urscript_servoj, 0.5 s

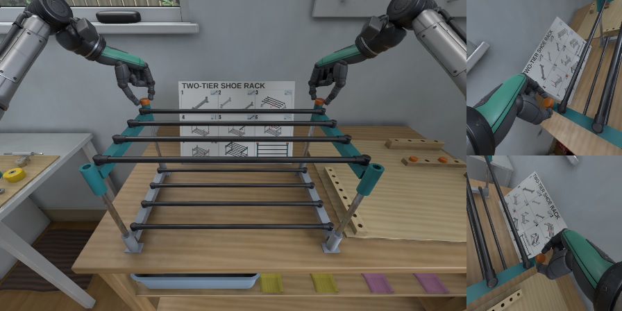R joints 96 33 -48 55 79 -83 -23, 683 -237 280, 3 3 -100, 77 64 4, 13, tips 14 28 124, 15 66 125, 7 45 62, -10 43 56, -22 41 51. L joints 92 31 -38 54 74 -86 -26, 686 245 279, 4 -8 -100, -76 64 -8, 14, tips 14 -26 124, 15 -65 126, 7 -45 64, -10 -43 56, -22 -42 51. Torso joints 207. Base. Head 0 27. Camera 167 0 470, 80 0 -60, 0 -100 0
servoj([1.6692, 0.5822, -0.8439, 0.9634, 1.3806, -1.4506, -0.4063]) # right
rq_move(220) # right
set_thumb([0.014, 0.028, 0.124]) # right
set_index([0.015, 0.066, 0.125]) # right
set_middle([0.007, 0.045, 0.062]) # right
set_ring([-0.010, 0.043, 0.056]) # right
set_little([-0.022, 0.041, 0.051]) # right
servoj([1.5983, 0.5466, -0.6624, 0.9405, 1.2906, -1.4928, -0.4528]) # left
rq_move(217) # left
set_thumb([0.014, -0.026, 0.124]) # left
set_index([0.015, -0.065, 0.126]) # left
set_middle([0.007, -0.045, 0.064]) # left
set_ring([-0.010, -0.043, 0.056]) # left
set_little([-0.022, -0.042, 0.051]) # left
set_torso([0.207])
set_base([0.000, 0.000, 0.0000])
set_head([0.0014, 0.4710])

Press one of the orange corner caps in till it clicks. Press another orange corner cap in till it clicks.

servoj([1.7016, 0.5718, -0.8397, 0.9406, 1.3791, -1.4760, -0.4082]) # right
set_thumb([0.015, 0.028, 0.124]) # right
set_index([0.015, 0.065, 0.125]) # right
set_middle([0.007, 0.043, 0.074]) # right
set_ring([-0.010, 0.040, 0.066]) # right
set_little([-0.021, 0.039, 0.060]) # right
servoj([1.6300, 0.5423, -0.6594, 0.9342, 1.2889, -1.5202, -0.4428]) # left
set_thumb([0.015, -0.027, 0.124]) # left
set_middle([0.006, -0.043, 0.075]) # left
set_ring([-0.010, -0.040, 0.066]) # left
set_little([-0.021, -0.039, 0.060]) # left
set_base([0.000, 0.000, -0.0001])
